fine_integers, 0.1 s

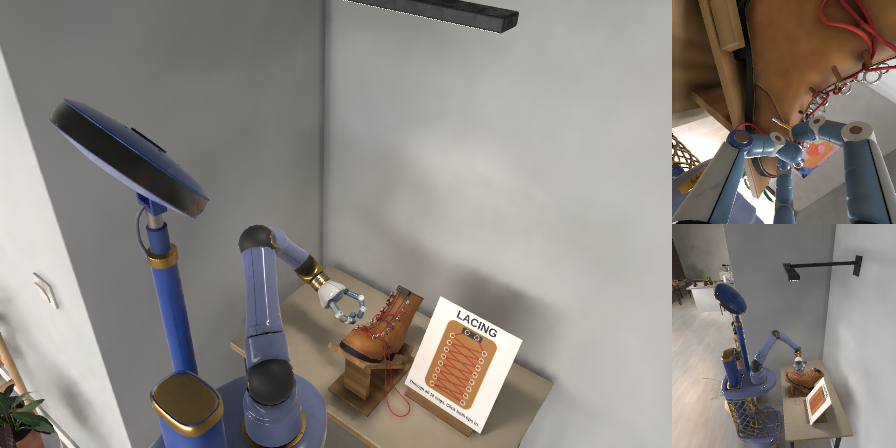R 455 37 999, -8 -92 -39, 0 -39 92, 15, tips 0 11 118, 16 9 132, -15 9 133. Base. Camera -517 -618 2174, 65 50 -57, 62 -79 2
45531,3652,99941,19663,-489,-745,1504,0,1106,11808,1571,873,13234,-1509,889,13286,0,0,0

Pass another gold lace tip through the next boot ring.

45581,3534,99917,19662,-490,-742,1932,0,1806,11008,1574,875,13228,-1575,922,13268,-1,-3,0
